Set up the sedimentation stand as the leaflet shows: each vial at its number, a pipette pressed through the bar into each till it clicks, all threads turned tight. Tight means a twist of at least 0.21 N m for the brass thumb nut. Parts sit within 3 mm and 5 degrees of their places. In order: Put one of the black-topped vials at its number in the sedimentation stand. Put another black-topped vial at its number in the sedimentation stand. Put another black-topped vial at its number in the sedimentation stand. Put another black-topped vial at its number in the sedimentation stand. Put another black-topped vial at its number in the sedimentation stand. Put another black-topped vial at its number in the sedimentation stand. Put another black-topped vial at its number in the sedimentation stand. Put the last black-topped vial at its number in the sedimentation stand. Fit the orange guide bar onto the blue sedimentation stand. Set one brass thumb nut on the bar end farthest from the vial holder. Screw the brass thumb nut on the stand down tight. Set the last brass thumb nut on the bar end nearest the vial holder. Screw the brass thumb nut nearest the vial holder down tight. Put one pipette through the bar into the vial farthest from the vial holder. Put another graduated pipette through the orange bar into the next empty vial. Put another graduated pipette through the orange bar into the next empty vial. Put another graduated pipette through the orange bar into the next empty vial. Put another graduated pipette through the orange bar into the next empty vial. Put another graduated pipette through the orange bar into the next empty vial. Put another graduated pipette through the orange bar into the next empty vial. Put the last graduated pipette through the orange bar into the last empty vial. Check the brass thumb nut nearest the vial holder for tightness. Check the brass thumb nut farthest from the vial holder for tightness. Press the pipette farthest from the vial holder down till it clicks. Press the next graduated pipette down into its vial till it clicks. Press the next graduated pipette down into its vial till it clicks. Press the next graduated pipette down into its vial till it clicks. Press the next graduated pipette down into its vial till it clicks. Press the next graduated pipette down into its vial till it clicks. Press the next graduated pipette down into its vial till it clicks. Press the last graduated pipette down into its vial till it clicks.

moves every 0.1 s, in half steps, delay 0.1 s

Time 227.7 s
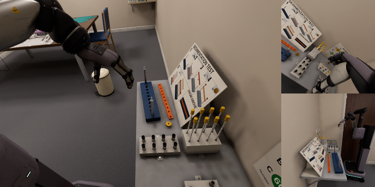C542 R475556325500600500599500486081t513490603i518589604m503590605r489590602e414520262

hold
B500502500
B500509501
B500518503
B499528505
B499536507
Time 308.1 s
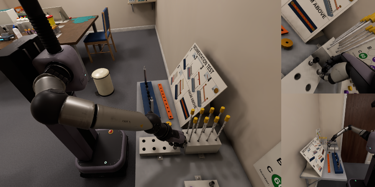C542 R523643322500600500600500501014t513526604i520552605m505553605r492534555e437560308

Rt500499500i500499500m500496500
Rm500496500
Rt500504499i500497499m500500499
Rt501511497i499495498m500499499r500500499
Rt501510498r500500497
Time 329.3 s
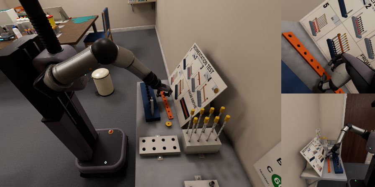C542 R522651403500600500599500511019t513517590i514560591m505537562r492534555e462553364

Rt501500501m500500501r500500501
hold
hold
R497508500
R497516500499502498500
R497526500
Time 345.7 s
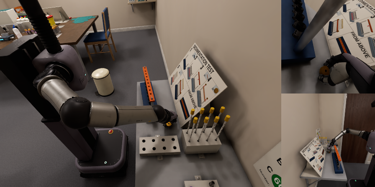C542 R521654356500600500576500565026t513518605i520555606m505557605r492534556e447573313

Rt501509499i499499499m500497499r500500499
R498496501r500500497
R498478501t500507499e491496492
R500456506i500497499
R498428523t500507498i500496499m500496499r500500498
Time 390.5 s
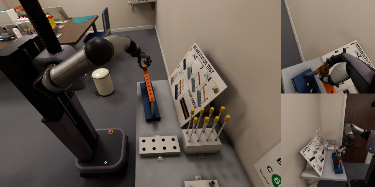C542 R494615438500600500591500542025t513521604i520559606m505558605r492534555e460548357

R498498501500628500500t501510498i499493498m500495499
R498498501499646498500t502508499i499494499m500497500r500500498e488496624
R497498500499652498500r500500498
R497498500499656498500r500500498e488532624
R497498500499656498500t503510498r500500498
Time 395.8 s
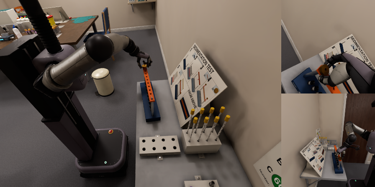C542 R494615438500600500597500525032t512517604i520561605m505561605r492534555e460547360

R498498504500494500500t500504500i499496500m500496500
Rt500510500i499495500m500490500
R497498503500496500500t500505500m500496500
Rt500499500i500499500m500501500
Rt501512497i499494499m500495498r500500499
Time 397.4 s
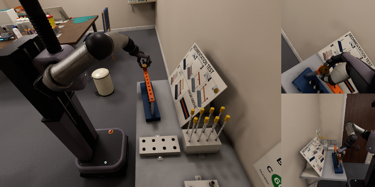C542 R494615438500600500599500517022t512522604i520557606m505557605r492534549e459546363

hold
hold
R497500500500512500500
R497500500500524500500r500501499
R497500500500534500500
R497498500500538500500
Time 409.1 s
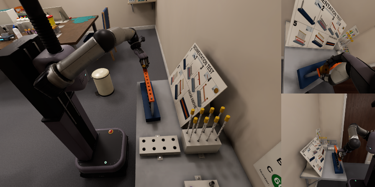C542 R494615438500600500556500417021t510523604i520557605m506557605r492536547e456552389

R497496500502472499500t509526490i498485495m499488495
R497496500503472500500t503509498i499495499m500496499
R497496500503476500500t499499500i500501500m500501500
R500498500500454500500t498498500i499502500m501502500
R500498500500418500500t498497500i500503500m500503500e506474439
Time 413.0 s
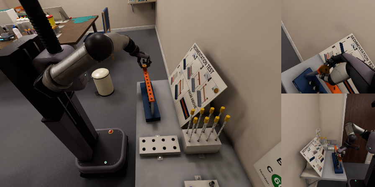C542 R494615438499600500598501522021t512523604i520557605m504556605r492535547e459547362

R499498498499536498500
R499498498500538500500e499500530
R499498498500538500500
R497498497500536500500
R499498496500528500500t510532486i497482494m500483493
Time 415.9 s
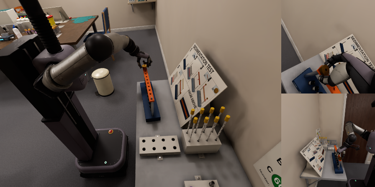C542 R494615438500600500597500525032t512517604i520562605m505562605r492534555e459547361

R517448425
R524448390e473488392
R530450369e467496376
R532452359e459506369
R532452356e451510373
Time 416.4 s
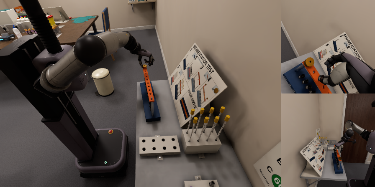C542 R498605422500600500597500525032t512517604i520562605m505562605r492534555e454544342

R532454356e445516381
R532454356e442520389
R532456356500502500500e441526398
R532456356
R533458355
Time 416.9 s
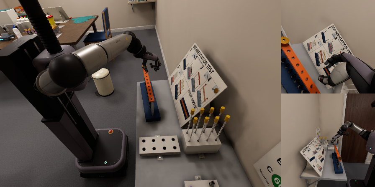C542 R505596394500600501597500525032t512517604i520562605m505562605r492534555e443548321

R532458353500502500500
R532460353
R531460355500504500500e449534444
R529464353e457536453
R526466353497502500500e462536459
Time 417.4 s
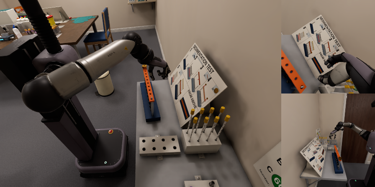C542 R511588366500600501597500523032t512517604i520562605m505562605r492534555e433554308

R524472350
R520478348
R518482347
R517482348
R520480348
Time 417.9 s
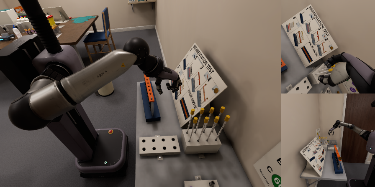C542 R515584341500600501597500523032t512517604i520562605m505562605r492534555e428558303

R521478350
R521478350
R521478350e522502510
R519480354e534498518
R518480365e545496527
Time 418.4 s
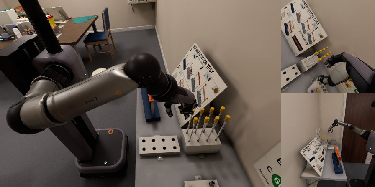C542 R519580312500600501597500523032t512517604i520562605m505562605r492534555e427560302

R514484388
R510488417
R505492451
R502494475
hold
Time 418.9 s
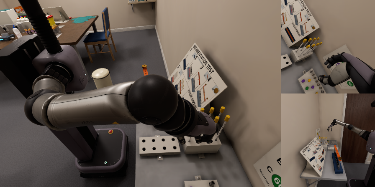C542 R523578290500600500597500523032t512517604i520562605m505562605r492534555e436558308

hold
R498498501
hold
hold
hold
hold
R498496504
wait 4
B501497501
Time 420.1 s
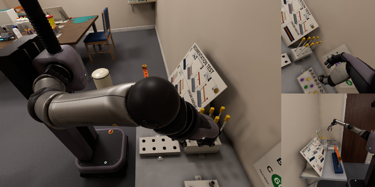C542 R523577289500600500597500523032t512517604i520562605m505562605r492534555e436558308

B505488504
B511475509
B517462514
B522452518
B526445520
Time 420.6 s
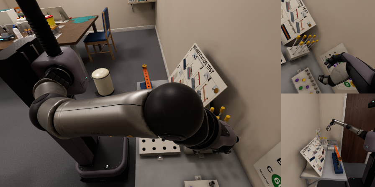C542 R533577281500600500596500526032t512517604i520562605m505562605r492534555e446558297

B528441521
B527441521
B526444521
B523450519
B519459515
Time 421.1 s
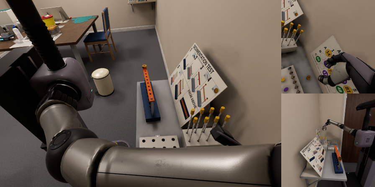C542 R556578263500600500594500533032t512517604i520562605m505562605r492534555e468558273

B513471511
B507484506
hold
hold
hold
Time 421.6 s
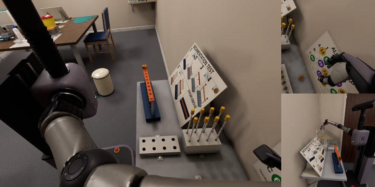C542 R562577260500600500594500535032t512517604i520562605m505562605r492534555e474558267

hold
hold
hold
hold
hold
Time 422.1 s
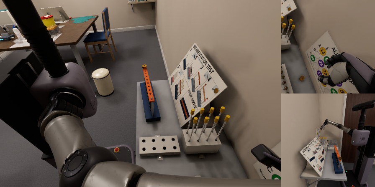C542 R562577259500600500594500535032t512517604i520562605m505562605r492534555e474558267

R501518502500502500500t500496500i500503500m501504500
R504540499500504500500
R510574497500508500500i500503500
R513600494500512500500
R518620493500516500500
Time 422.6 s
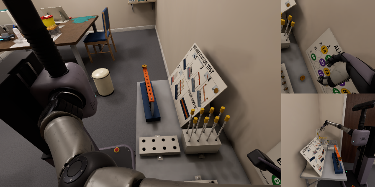C542 R564586259500600500595500532039t512514604i520565605m506566605r492534555e473562264

R519634494500518500500
R520638493500522500500
R520640493499524498500
R520640493499524498500
R520640493499524498500e513546502
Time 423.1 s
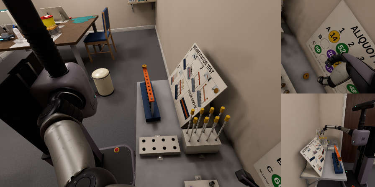C542 R568612257500600500598500519039t512514604i520565605m506566605r492534555e472569262

R519642494500524500500e521552509
R519642491500522500500
R518634493502520499500
R518624493499516498500
R515600495499512498500
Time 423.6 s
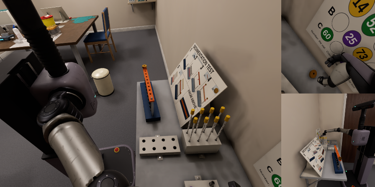C542 R572638256500600500600500505039t512514604i520565605m506566605r492534555e477579265

R510576497499508498500
R504546499
hold
hold
hold
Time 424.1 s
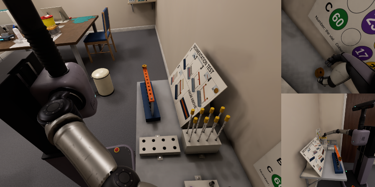C542 R573648255500600500600500501039t512514604i520565605m506566605r492534555e480584268

hold
R497508503
R497516503
R497524503
R497526503
R498522504
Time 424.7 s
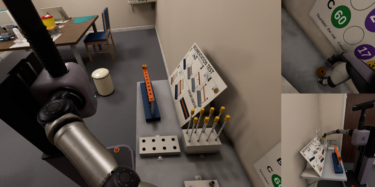C542 R573651255500600500600500501039t512514604i520565605m506566605r492534555e481585268

R497516503
hold
R498502501
hold
Rt501505500i500496500m500496500
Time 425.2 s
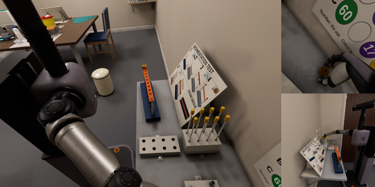C542 R573654255500600500600500501039t512514604i520565605m506566605r492534555e481587269

Rt501506500i500495500
Rm500496500
Rt500504500i500496500m500496500
Rt500504500i500496500m500496500
Rt500504500i500496500m500496500
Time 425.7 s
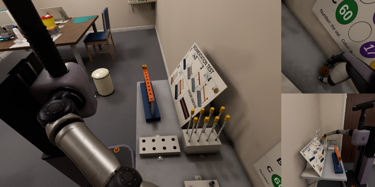C542 R573654255500600500600500501027t513520605i520559605m506560605r492534555e481587269

Rt500501500i500496500m500496500
Rt500499500i500495500m500501500
Rt500504499i500499500m500499500
Rt500509498i500499499m499498499r500500499
Rt501513497i499498499m499495499r500500497
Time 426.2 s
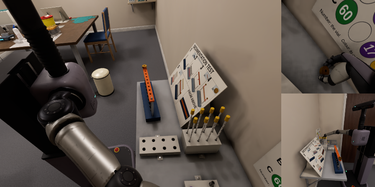C542 R573654255500600500600500501025t513521604i520557605m506559605r492534555e481587269

Rt501509498m500496499
R498494501i499496499
R498478501r500500498
R495458504r500500498
R480436523m500495498r500500498
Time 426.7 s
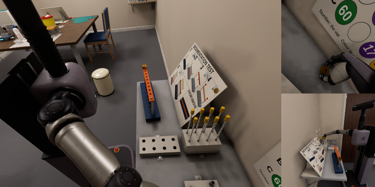C542 R573652255500600500600500501023t513522604i520557605m506559605r492534551e481586268

R461422544t500508498r500500498
R440414568500496500500t500509498i500495499r500500498e424436436
R421412584500494500500t500510498m499495499r500500498
R412414594500490500500t500511498r500501498
R407416601500488500500i499495499
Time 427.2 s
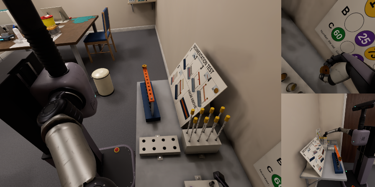C542 R563637266500600500600500504023t513522604i520557605m505559605r492534548e468574258

R406420605500486500500m500494498
R403426608500484500500
R401432609500484500500r499501499
R400436610501482502500
R398442612501482502500
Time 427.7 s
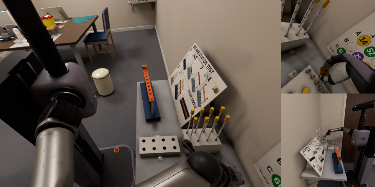C542 R545624286501600500599499513023t513522605i520557605m505559605r491536547e454575251

R398446612501480502500
R399448613500480500500
R401448615498480501500
R406444618498480501500
R413440620500480503500
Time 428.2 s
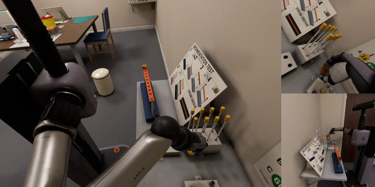C542 R528615305501600500597499524023t513522605i520557605m505559605r491536547e449577249

R424434623501482502500
R432432627501482502500e550442528
R439434632500484500500e562426541
R444440638500484500500
R448452642500484500500
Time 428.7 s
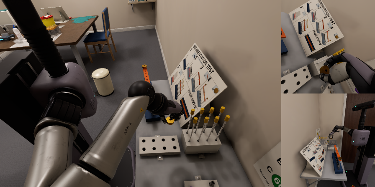C542 R514602330501600500593500536023t513522605i520557605m505559605r491536547e459565254

R449462647500486500500
R451476648501490502500
R451490648501492502500e574414613
R456512636e570432614
R460536619e564454608
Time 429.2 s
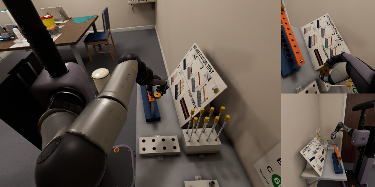C542 R505597355500600500591500542023t513522605i520557605m505559605r491536547e470549268

R471552583
R482558550
R491558523
R497552508
R498536504
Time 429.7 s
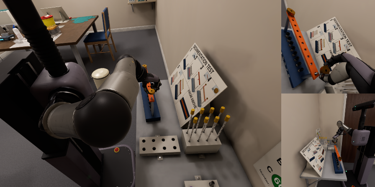C542 R501607368500600500590500543023t513522605i520557605m505559605r491536547e480545284

R498520501
hold
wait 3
R498500501
R498504501
R497508500
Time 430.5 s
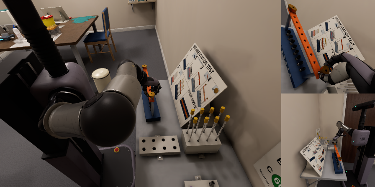C542 R501610368500600500590500543023t513522605i520557605m505559605r491536547e481545285

R497512500
R497514500
R498514501
R498514501
R500512503
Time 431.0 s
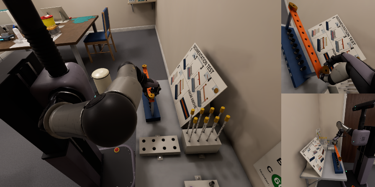C542 R501613368500600500590500543023t513522605i520557605m505559605r491536547e482546285

R498510501
R498506501
hold
R498498501
hold
hold
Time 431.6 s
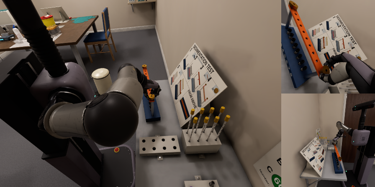C542 R501614368500600501590500543023t513522605i520557605m505559605r491536547e482547285

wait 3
R498500501t500506498i499497499m500497499
R498500501497510500500t500501500i500499500m500499500
R500500503498548501500
R500500503498592501500t500501500i500499500m500499500
R500500503500628500500t501505499r501498508e521460622
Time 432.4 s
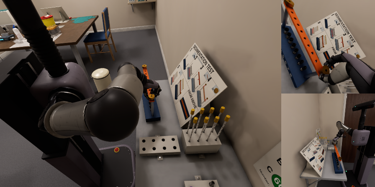C542 R501614368499600500596501527025t512521605i520557605m505560605r491536547e483544290

R500500503499646498500t501510498i499496499m500495499r501498507
R500500500497654497500t502515496i499494498m500493498r500499503e517482636
R500498500497656497500t502514496i499493498r500500498
R498498501499656498500e496486617
R497498500499648498500t502510498i499495499m500495499r500500499e473470610
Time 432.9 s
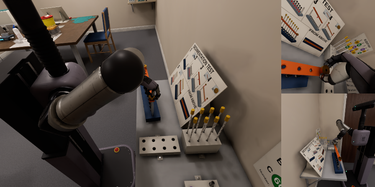C542 R501614368499600500582501443023t512523604i520557605m505559605r492534551e486540310

R496500498499612498500t500503500i500498500m500498500r500500501
R495504497499562498500t500499500i500501500m500501500r500500502
R496504495500486500500t499498500i500502500m500502500
R496504495500422500500t500496500i499503500m500503500
R497500497500374500500t500497500m500503500e485476434
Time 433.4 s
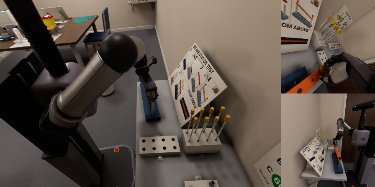C542 R501614368499600500551500414028t512520605i520559605m506561606r492534552e482535323

R497500500500352500500m500501500
R498498501500344500500e490496384
R498498501500342500500t500499500r500500501
R497498500502342499500r500500502
R497498500502348499500t500504500i500496500m500495500r500500503e487542353
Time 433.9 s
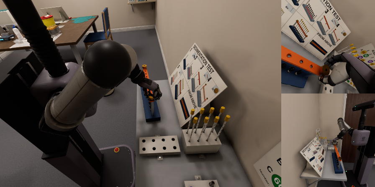C542 R501615368499600499599501484031t512518605i520561605m506562606r492534553e480533308

R496498501502388499500t500505499i500498499m500498499r500500502
R498498501500434497500t501509498i500496499m500496499r500500499
Rt500502500i500498500m500499500r500500501
R498500504499500498500t500505499i500495499m500497499r500500499
R498500504500546500500t500510498i499493499m500495499r500500498
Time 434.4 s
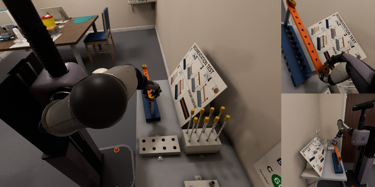C542 R501614367500600500591500541025t513521604i520559605m506559605r492534555e478538289

R498500501500592500500t501513497i499493498m499494498
R498500501500628500500i499493499r500500498e514466623
R498498501499646498500r500500498
R498498501499654498500r500500498e513488634
R498498501499656498500t502511497m500496499r500500498
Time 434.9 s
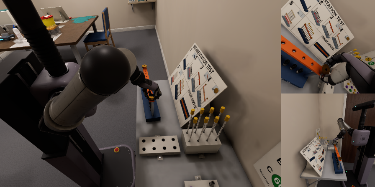C542 R501614367499600500598501479023t512522604i520558605m505557605r492534552e480534303

R498500501499656498500t503513497r500500498e512512609
R497500503499648498500t502510498i499495499m500497499
R497500503499612498500t501504500i500499500m500499500r500500501
R498500501499562498500t500499500i500501500m500501500e496500538
R497500500500494500500t500498500i500502500m500502500
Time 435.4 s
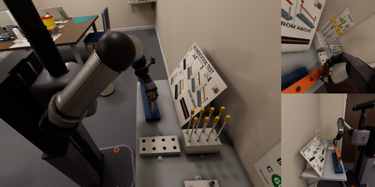C542 R501614368499600500539500408025t511521605i520558606m505558605r492534551e481535325

R497500500500438500500t500497500i500503500m500503500
R497498500500400500500i500503500
R497498500500382500500t500498500m500501500
R500498500500376500500t501498500m500501500r500500502e488486418
R500498500500372500500t501499500r500500503
